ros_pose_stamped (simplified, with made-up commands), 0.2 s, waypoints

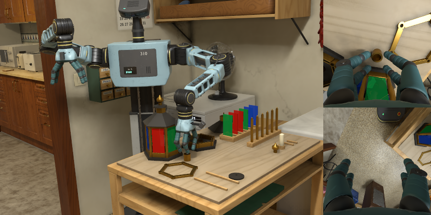R 524 -219 374, 0 0 -100, 0 100 0, 112, tips 19 -66 131, 19 66 131, -19 66 131, -19 -66 131. L 526 262 67, 0 0 -100, 88 -48 0, 27, tips 19 22 131, 19 -22 131, -19 -22 131, -19 22 131. Base. Camera 2022 368 616, -96 -13 -24, -12 99 -6
right_pose: {position: {x: 0.5242, y: -0.2188, z: 0.3737}, orientation: {x: 0.000, y: -1.000, z: 0.000, w: 0.001}}
right_gripper: {position: 0.1117}
right_thumb: {thumb_x: 0.0186, thumb_y: -0.0658, thumb_z: 0.1312}
right_index: {index_x: 0.0186, index_y: 0.0657, index_z: 0.1312}
right_middle: {middle_x: -0.0186, middle_y: 0.0657, middle_z: 0.1312}
right_ring: {ring_x: -0.0186, ring_y: -0.0657, ring_z: 0.1312}
left_pose: {position: {x: 0.5256, y: 0.2617, z: 0.0669}, orientation: {x: -0.860, y: -0.511, z: 0.002, w: 0.001}}
left_gripper: {position: 0.0272}
left_thumb: {thumb_x: 0.0186, thumb_y: 0.0217, thumb_z: 0.1313}
left_index: {index_x: 0.0186, index_y: -0.0218, index_z: 0.1309}
left_middle: {middle_x: -0.0186, middle_y: -0.0218, middle_z: 0.1309}
left_ring: {ring_x: -0.0186, ring_y: 0.0218, ring_z: 0.1309}
base: {forward: 0.0000, left: 0.0000, turn_left: 0.000}

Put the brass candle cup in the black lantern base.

right_pose: {position: {x: 0.5240, y: -0.2187, z: 0.3738}, orientation: {x: 0.000, y: -1.000, z: 0.000, w: 0.000}}
left_pose: {position: {x: 0.5255, y: 0.2627, z: 0.0491}, orientation: {x: -0.859, y: -0.511, z: -0.002, w: -0.001}}
left_gripper: {position: 0.0171}
left_thumb: {thumb_x: 0.0186, thumb_y: 0.0158, thumb_z: 0.1313}
left_index: {index_x: 0.0186, index_y: -0.0169, index_z: 0.1309}
left_middle: {middle_x: -0.0186, middle_y: -0.0169, middle_z: 0.1309}
left_ring: {ring_x: -0.0186, ring_y: 0.0169, ring_z: 0.1309}
